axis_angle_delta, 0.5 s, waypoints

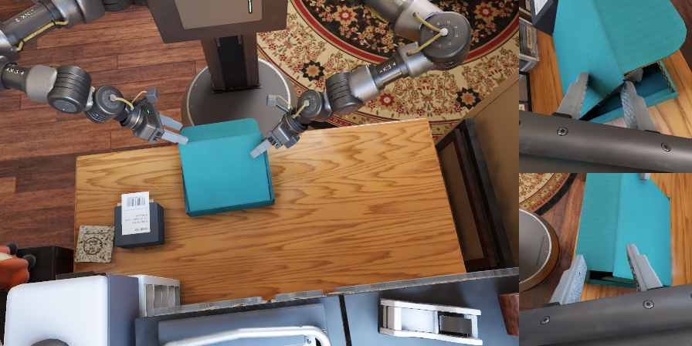R 427 -148 177, 12 68 -73, 87 27 40, 51. L 478 54 119, 21 -74 -64, -62 40 -67, 42. Base. Camera 862 39 1160, -29 1 -96, 12 99 -3

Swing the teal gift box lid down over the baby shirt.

right position: 0.2 4.1 -0.6; rotation: 0.15 0.98 -0.10 0.4
left position: 0.0 0.0 0.0; rotation: 0.83 0.51 0.24 0.1; gripper: 4.2
base: 0.0 0.0 0.0
